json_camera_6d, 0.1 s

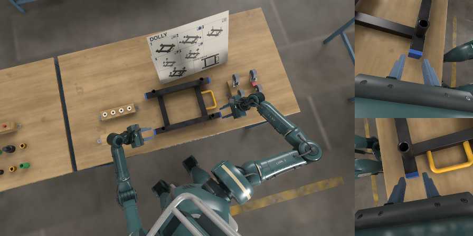R 250 -28 1102, -55 28 79, -24 -95 17, 38. L -147 82 1094, 68 -10 73, 30 94 -16, 38. Base. Camera 1990, 0 -17 -98
{"right": {"position": [0.250, -0.028, 1.102], "rotation": [-0.803, 0.095, -0.589, -0.241, -0.955, 0.175], "gripper": 0.038}, "left": {"position": [-0.147, 0.082, 1.094], "rotation": [0.666, -0.329, -0.670, 0.304, 0.939, -0.159], "gripper": 0.038}, "base": [0.000, 0.000, 0.000]}

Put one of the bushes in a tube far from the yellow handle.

{"right": {"position": [0.239, -0.044, 1.058], "rotation": [-0.813, 0.019, -0.582, -0.143, -0.975, 0.168], "gripper": 0.038}, "left": {"position": [-0.176, 0.093, 1.084], "rotation": [0.629, -0.423, -0.653, 0.440, 0.885, -0.150], "gripper": 0.038}, "base": [0.000, 0.000, 0.000]}
